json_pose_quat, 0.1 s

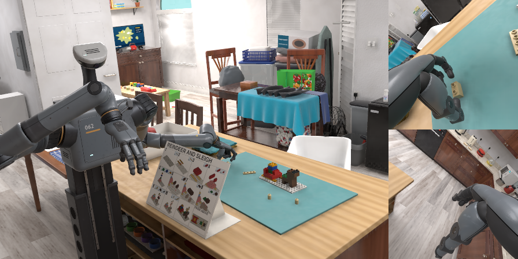R 495 -103 409, 0 0 -100, 100 0 0, 96, tips 17 -13 122, 29 106 123, 6 107 125, -18 107 121. L 33 703 30, -1 0 -100, -6 -100 0, 28, tips 17 -16 108, 27 -76 109, 6 -44 75, -13 -40 67. Base. Camera 1529 -655 862, -75 58 -30, 63 77 -8
{"right": {"position": [0.495, -0.103, 0.409], "rotation": [0.000, -0.707, -0.707, 0.000], "gripper": 0.096, "thumb": [0.017, -0.013, 0.122], "index": [0.029, 0.106, 0.123], "middle": [0.006, 0.107, 0.125], "ring": [-0.018, 0.107, 0.121]}, "left": {"position": [0.033, 0.703, 0.030], "rotation": [0.002, 1.000, -0.029, -0.003], "gripper": 0.028, "thumb": [0.017, -0.016, 0.108], "index": [0.027, -0.076, 0.109], "middle": [0.006, -0.044, 0.075], "ring": [-0.013, -0.040, 0.067]}, "base": [0.000, 0.000, 0.000]}

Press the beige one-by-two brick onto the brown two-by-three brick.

{"right": {"position": [0.495, -0.102, 0.409]}, "left": {"position": [0.033, 0.704, 0.018], "rotation": [0.001, 1.000, -0.029, -0.003]}}
